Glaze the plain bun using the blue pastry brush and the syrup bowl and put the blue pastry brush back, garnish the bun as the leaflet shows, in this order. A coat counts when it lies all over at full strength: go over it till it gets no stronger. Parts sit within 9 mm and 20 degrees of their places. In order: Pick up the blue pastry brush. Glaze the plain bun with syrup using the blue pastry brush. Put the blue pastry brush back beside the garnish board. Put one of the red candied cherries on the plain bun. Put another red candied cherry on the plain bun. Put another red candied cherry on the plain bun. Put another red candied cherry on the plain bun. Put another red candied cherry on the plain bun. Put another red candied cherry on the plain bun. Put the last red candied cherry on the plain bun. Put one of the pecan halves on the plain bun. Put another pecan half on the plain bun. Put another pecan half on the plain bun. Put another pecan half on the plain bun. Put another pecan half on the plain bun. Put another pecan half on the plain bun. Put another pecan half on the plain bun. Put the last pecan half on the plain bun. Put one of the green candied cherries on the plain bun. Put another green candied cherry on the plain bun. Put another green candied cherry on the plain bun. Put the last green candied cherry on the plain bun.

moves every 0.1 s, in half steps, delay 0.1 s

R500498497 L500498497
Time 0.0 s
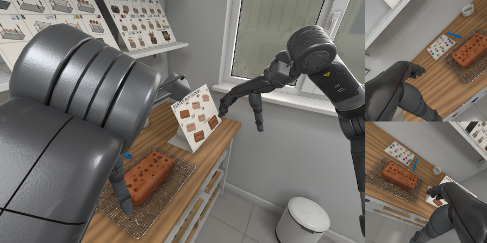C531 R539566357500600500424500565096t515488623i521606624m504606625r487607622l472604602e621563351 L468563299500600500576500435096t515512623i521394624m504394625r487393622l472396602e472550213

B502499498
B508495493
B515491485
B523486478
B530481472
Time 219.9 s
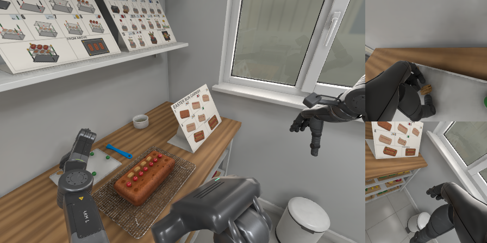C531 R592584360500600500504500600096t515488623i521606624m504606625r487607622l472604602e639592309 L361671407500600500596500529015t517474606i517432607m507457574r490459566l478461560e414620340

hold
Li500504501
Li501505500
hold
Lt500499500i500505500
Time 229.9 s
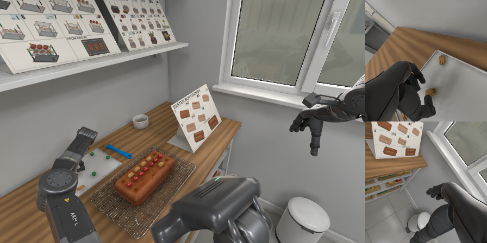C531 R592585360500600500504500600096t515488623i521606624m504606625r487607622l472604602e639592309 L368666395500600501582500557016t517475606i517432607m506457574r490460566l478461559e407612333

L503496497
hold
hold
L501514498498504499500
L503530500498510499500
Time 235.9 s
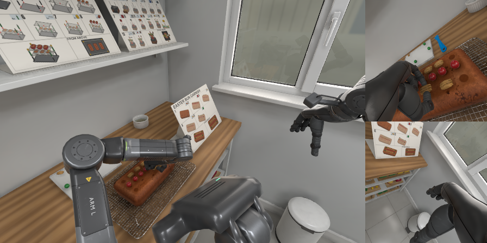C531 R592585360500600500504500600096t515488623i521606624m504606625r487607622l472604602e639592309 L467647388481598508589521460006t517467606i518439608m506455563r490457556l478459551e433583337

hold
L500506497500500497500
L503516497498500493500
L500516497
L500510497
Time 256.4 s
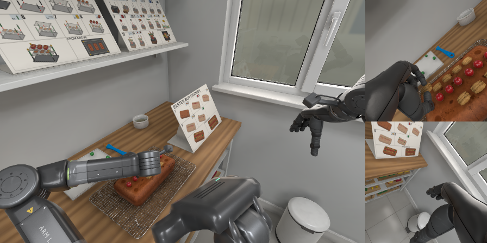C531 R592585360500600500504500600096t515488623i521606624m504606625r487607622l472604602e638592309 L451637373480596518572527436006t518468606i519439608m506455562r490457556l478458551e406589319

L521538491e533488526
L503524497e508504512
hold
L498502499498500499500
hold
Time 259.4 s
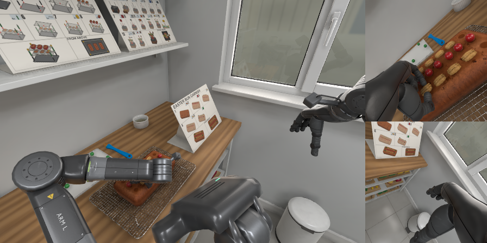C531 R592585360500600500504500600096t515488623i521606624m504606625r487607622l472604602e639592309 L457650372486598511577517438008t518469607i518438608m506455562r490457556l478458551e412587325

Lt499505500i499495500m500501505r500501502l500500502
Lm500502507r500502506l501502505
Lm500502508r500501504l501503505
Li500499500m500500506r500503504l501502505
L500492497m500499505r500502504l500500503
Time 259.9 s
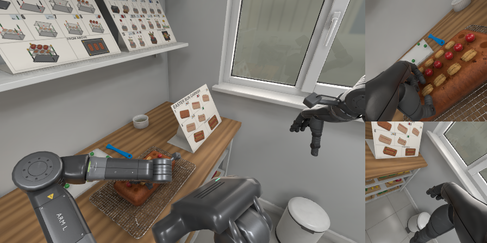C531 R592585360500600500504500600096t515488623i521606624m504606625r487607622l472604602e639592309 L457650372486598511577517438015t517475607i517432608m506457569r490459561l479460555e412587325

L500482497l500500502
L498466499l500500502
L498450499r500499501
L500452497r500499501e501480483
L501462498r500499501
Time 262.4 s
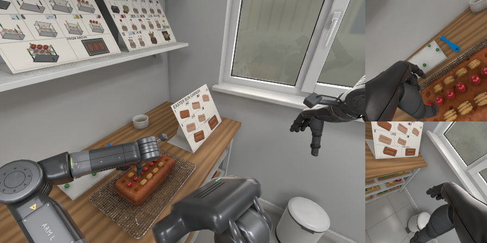C531 R592585360500600500504500600096t515488623i521606624m504606625r487607622l472604602e639592309 L444637377488599507585513449042t515491624i515411626m506456574r490460566l479461560e405587317

L402502538500474494500i500505500
L402510538500472494500t500498500i500505500
L404516536500474494500
L406524536498474496500t500495499i500508499m500500498r500500498l500500498e492520503
L408534534500474494500t500499500i500502500m500500501r500500501l501500500e498518512
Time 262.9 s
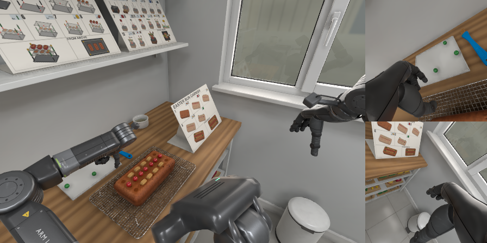C531 R592585360500600500504500600096t515488623i521606624m504606625r487607622l472604602e639592309 L418639388494600502595507470029t515483624i515423626m506456574r490460566l479461560e399594314

L413540534500476494500i500499500m500500501e498520512
L416548531501478496500l500500501e500524518
L424556527501480496500e500530521
L437558525501482496500e499540523
L460550516501488498500
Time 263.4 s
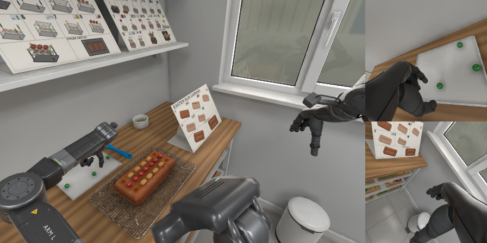C531 R592585360500600500504500600096t515488623i521606624m504606625r487607622l472604602e639592309 L395651396499600500600501491027t515482624i515424625m506456574r490460566l479461560e399600318

L482536506
L498516499
hold
hold
L501498498
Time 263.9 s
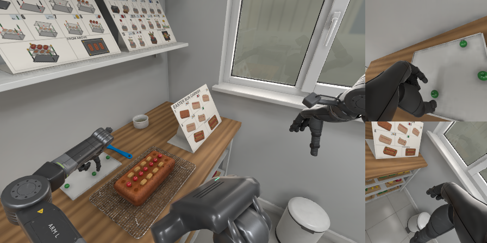C531 R592584360500600500504500600096t515488623i521606624m504606625r487607622l472604602e639592309 L389659399500600500600500497027t515482624i515424625m506456574r490460566l479461560e398605320

hold
hold
hold
L504496498
hold
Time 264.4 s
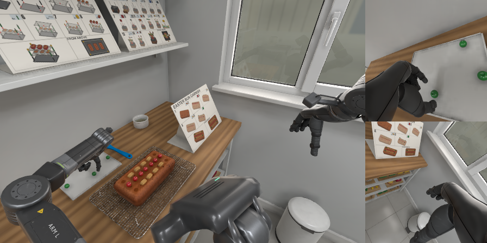C531 R592585360500600500504500600096t515488623i521606624m504606625r487607622l472604602e639592309 L389660399500600500600500497027t515482624i515424625m506456574r490460566l479461560e398605320

hold
hold
L501516498t500494500i500506500
L501532496501500498500t500488500i500511500
L501534496t500488500i500512500
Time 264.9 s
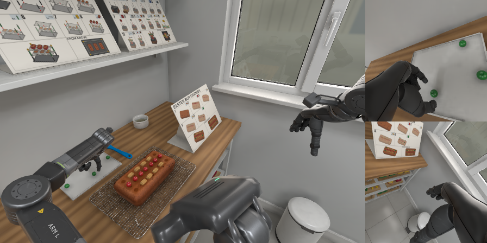C531 R592584360500600500504500600096t515488623i521606624m504606625r487607622l472604602e639592309 L390661399500600500600500497026t515481624i515425625m506456574r490460566l479461560e398606320

L501522498t500498500i500503500
Lt500495499i500506499m500500499r500500498l500500499
Lt500499500i500503500m499500500r499500500l501500500
Lt500497500i500504500
L500498497t500501500i500501500
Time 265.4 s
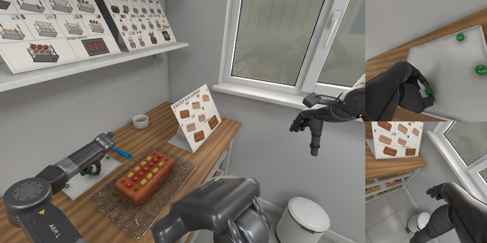C531 R592584360500600500504500600096t515488623i521606624m504606625r487607622l472604602e639592309 L390666399500600500600500497009t515471624i515437625m506456574r490460565l479461559e398608320

Lt500496499i500504499m500500499r500500499l500500499
Lt501492498i501508497m501500497r500500497l500500497
Lt501490497i502510497
L501496498m500500497r500500497l501500497
L501486498t501489497i501509497m500500497r500500497e499506502
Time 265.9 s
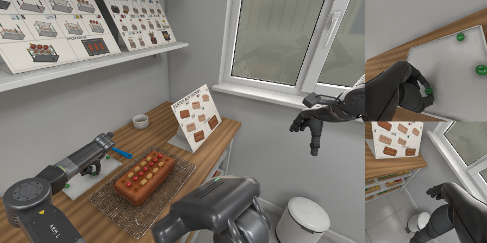C531 R592585360500600500504500600096t515488623i521606624m504606625r487607622l472604602e639592309 L390666399500600500600500497007t515469624i516439625m506456572r490460564l479461557e398608320

L504472498m500500497l501499498e499506502
L508452499t501490498m500500497r500500497l500500498e503494503
L519432503500498500500e512478508
L548426509m500500497r500499497l500500498e526466522
L576434515499498502500e540462534
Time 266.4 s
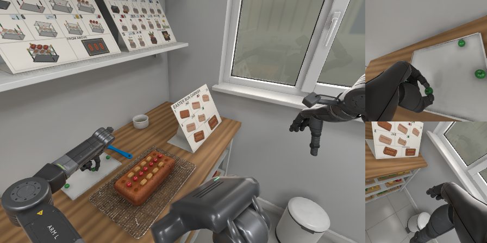C531 R592584360500600500504500600096t515488623i521606624m504606625r487607622l472604602e639592309 L391657399501600501600499497006t515469624i516439625m506456568r490460560l479460554e398607320

L594440520499498502500m500500497r500499498l500499498e550458540
L597444519500496500500e553464543
L597450519500496500500m500499498r500499498e557468544
L599458519500496500500e562474545
L602466522500496500500m500499499r500499499l500499499e567478544
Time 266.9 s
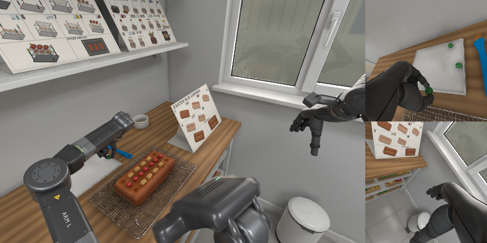C531 R592584360500600500504500600096t515488623i521606624m504606625r487607622l472604602e639592309 L414642404500600500600500500006t515468624i516439625m507456564r490459557l478459552e411597330

L604474523e576474544
L604484523498496499500m500500499r499498499e578480538
L605490522e585482539
L605494521501496498500e589486537
L604498520e589494534
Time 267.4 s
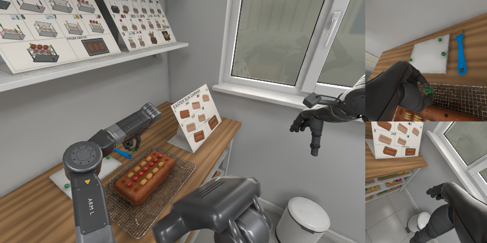C531 R592585360500600500504500600096t515488623i521606624m504606625r487607622l472604602e639592309 L442637410500600499600500503006t515468624i516439625m507455563r490457556l478458551e431591341

L588510517500496500500
L569520514
L539526507
L513524500
L500514497
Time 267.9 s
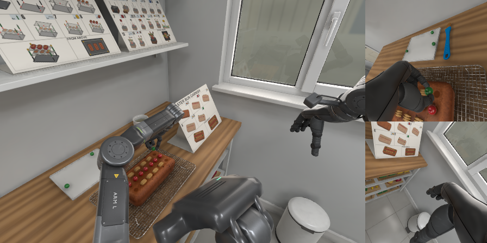C531 R593585360500600500504500600096t515488623i521606624m504606625r487607622l472604602e639592309 L463640415500600500600500506006t515468624i516439625m507455562r489457555l478458551e448593348

L497504497501500498500
hold
hold
hold
hold
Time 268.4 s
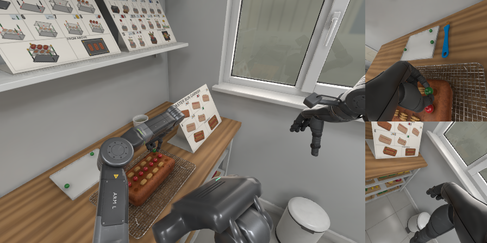C531 R592585360500600500504500600096t515488623i521606624m504606625r487607622l472604602e639592309 L463642415500600500600500506006t515468624i516439625m507455562r489457555l478458551e448594348

L497498497
L494498498
hold
hold
hold
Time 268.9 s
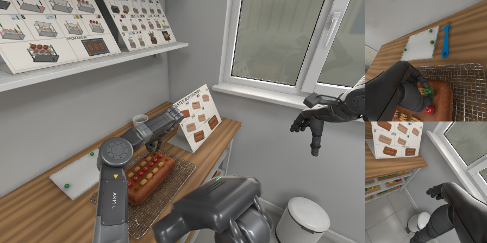C531 R592585360500600500504500600096t515488623i521606624m504606625r487607622l472604602e639592309 L463643415501600500600499506006t515468624i516439625m507455562r489457555l478458551e447594348

L498508499
L500518497
L498518496
L497510497
L498504499
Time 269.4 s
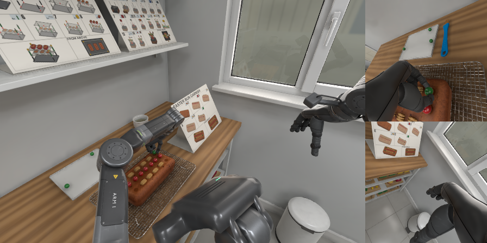C531 R592585360500600500504500600096t515488623i521606624m504606625r487607622l472604602e639592309 L463646415500600500600500506006t515468624i516439625m507455562r489457555l478458551e447595349

L498500499
hold
hold
Lt501495499i500504499
L497496497t501500500i500501500
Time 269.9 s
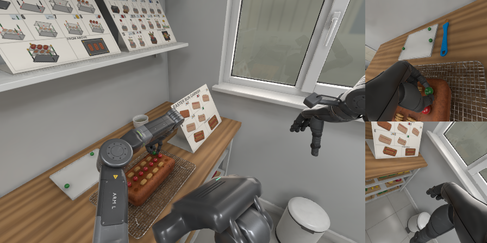C531 R592585360500600500504500600096t515488623i521606624m504606625r487607622l472604602e639592309 L463646415500600500600500506006t515468624i516439625m507455562r489457555l478458551e446596349

Lt500501500i500499500
L500496497t500502500i500499500
L500494497t500502500i500498500
L498490499t500502500i500497500
L498480499t500508500i500491500m500501504r500502504l500501503
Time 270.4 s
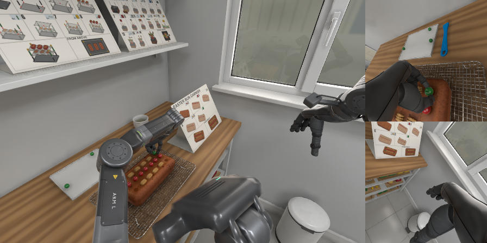C531 R592585360500600500504500600096t515488623i521606624m504606625r487607622l472604602e639592309 L463646415501600500600499506010t515471624i515437625m507455562r489457555l478458551e446595349

L494470498t500511500i500489500
L472458502500508503500i500491500m500500506r500502507l501502506
L444456507500518503500i500495500m500500506r500500504l501501503e472480484
L416470512500526500500m500500506r500500504l500500503e448480474
L400490515501530498500m500501505l500500502
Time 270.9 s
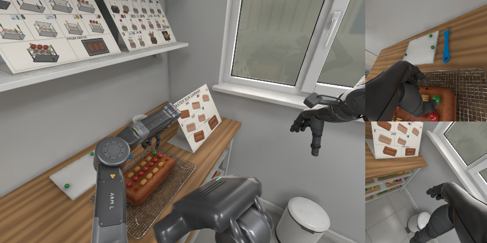C531 R593585360500600500504500600096t515488623i521606624m504606625r487607622l472604602e639592309 L457638416499600500600501500027t515482624i515425625m507456569r490459562l478460556e444592346

L396500517500532500500r500500502
L395504518500534500500r500500502
L398508518500534500500l501500501
L398516515502532501500i500499500r500501501e438516471
L400526515502530501500e445518472
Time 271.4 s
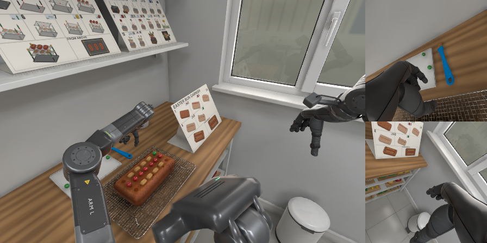C531 R592585360500600500504500600096t515488623i521606624m504606625r487607622l472604602e639592309 L430638421500600499596500471027t515483624i515424625m507457574r490459565l478460558e426593339

L402532516503530500500l500501501
L408542516503530500500
L412550514502528501500
L419558512500526500500
L433558511501522498500
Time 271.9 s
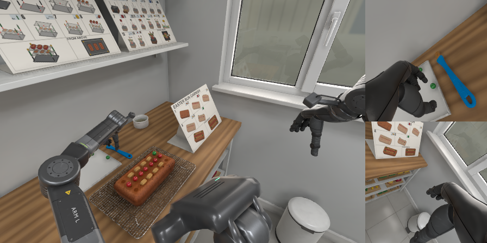C531 R592584360500600500504500600096t515488623i521606624m504606625r487607622l472604602e639592309 L405648426500600500584500446028t515483624i515424625m507457574r490460566l478461560e412601333

L458550506503514500500
L482536503502506501500e494514500
L497516500
L501502498
hold
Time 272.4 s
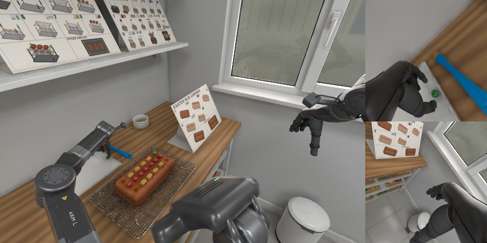C531 R592585360500600500504500600096t515488623i521606624m504606625r487607622l472604602e639592309 L395660428500600500577500437028t515483624i515424625m507457574r490460566l478461560e408607332

hold
hold
hold
hold
L504496498
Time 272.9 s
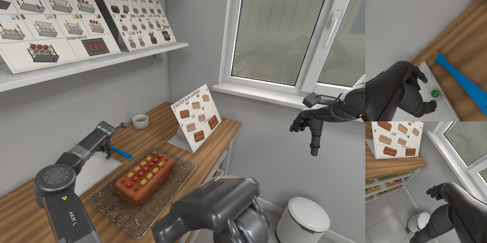C531 R592584360500600500504500600096t515488623i521606624m504606625r487607622l472604602e639592309 L395660428500600500577500437028t515483624i515424625m507457574r490460566l478461560e408607332

hold
hold
hold
L501516496t500494500i500505500
L501534496t500489500i500510500
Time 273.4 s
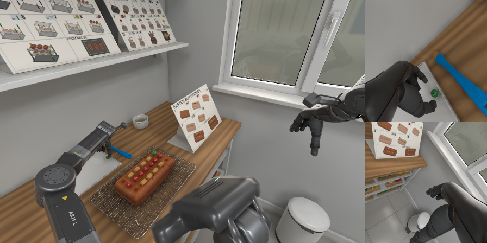C531 R592585360500600500504500600096t515488623i521606624m504606625r487607622l472604602e639592309 L395659428500600500577500437028t515483624i515424625m507457574r490460566l478461560e408607332

L501534496t500488500i500511500
L500522497t500490500i500511500
L501508498t500497499i500503499l501500499
L501502498t500501500i500501500l501500500
Lt500500499i500502500
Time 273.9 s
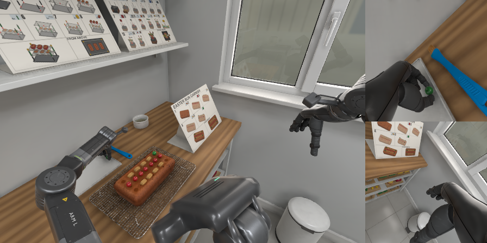C531 R592585360500600500504500600096t515488623i521606624m504606625r487607622l472604602e639592309 L395666427500600500577500437008t515470624i515436625m507457574r490460566l478461560e407609332

Lt501495499i501507499m500500499r500500499l500499499
Lt501491498i501510497m500500497r500500497l501500497
Lt501490498i502511497l501500497
Lm500500497r500500497l501500497
L501496496m500500497r500500497l501500497
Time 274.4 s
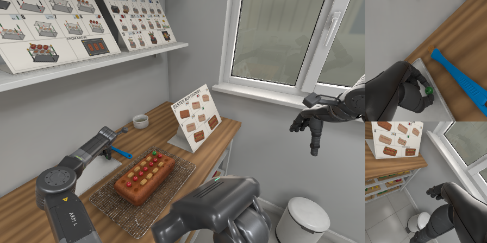C531 R592585360500600500504500600096t515488623i521606624m504606625r487607622l472604602e639592309 L396666427500600500577500437006t515468624i516438625m507457572r490460563l479461557e407610332

L501486498t501491497i501510497m500500497
L503470497t501490497m500500497r500499497l500500498
L508444491500504500500
L515424476500506500500m500500497r500499497l500499498e490468475
L533422455500512500500e475462452
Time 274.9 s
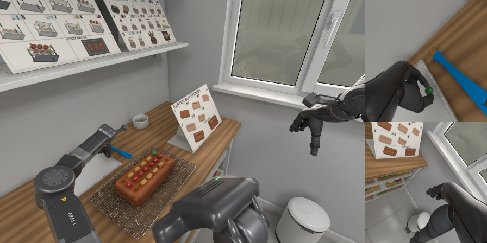C531 R592585360500600500504500600096t515488623i521606624m504606625r487607622l472604602e639592309 L396661427500600500577500436005t515468624i516439625m507457567r490459559l479461554e407608331

L550428432500520500500m500500497r500499498e463466439
L559438419498524499500m500499498l500499499
L560444417498524499500
L563452414498524499500m500499499r500499499l500499499
L567460412498526499500
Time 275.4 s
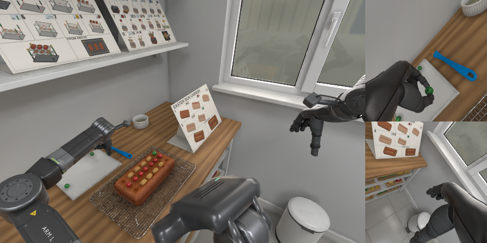C531 R592584360500600500504500600096t515488623i521606624m504606625r487607622l472604602e639592309 L408643410500600501565501424006t515468624i516439625m507456564r490458557l478459552e397601316

L569470409498526499500e470506443
L571480408498528499500
L572488406498528499500e474526457
L568496408498526499500e477532465
L560510417497524500500
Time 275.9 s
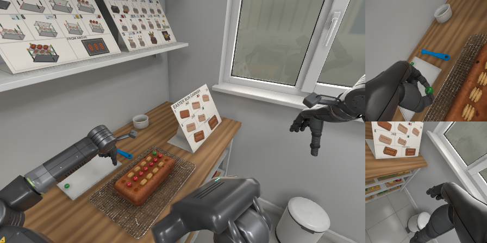C531 R592584360500600500504500600096t515488623i521606624m504606625r487607622l472604602e639592309 L426636387500600501545501411006t515468624i516439625m507455563r490458556l478459551e390604302

L550520432497520500500
L532526459498512499500
L516526482498506499500
L504516495
hold
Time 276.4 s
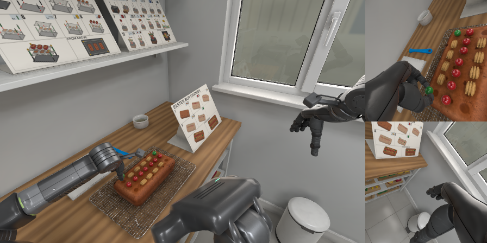C531 R592584360500600500504500600096t515488623i521606624m504606625r487607622l472604602e639592309 L437642372500600501532501405006t515468624i516439625m507455563r490458556l478459551e386610297

hold
hold
L498508499
L498518499
L498518499
